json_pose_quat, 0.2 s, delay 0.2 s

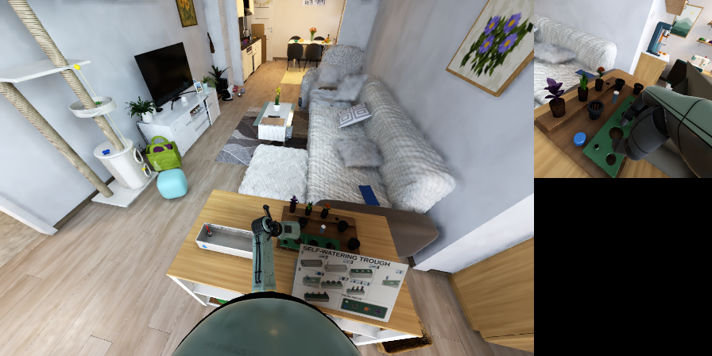R 609 -120 141, 33 -7 -94, -3 -100 6, 15, tips 19 32 148, 20 80 150, 8 53 89, -13 48 79. Base. Camera 139 0 995, 71 0 -70, 0 -100 0
{"arm": {"position": [0.609, -0.120, 0.141], "rotation": [0.033, 0.985, -0.009, 0.168], "gripper": 0.015, "thumb": [0.019, 0.032, 0.148], "index": [0.020, 0.080, 0.150], "middle": [0.008, 0.053, 0.089], "ring": [-0.013, 0.048, 0.079]}, "base": [0.000, 0.000, 0.000]}

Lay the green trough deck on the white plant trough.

{"arm": {"position": [0.601, -0.206, 0.102], "rotation": [0.046, 0.973, -0.109, 0.201], "middle": [0.008, 0.053, 0.090]}}
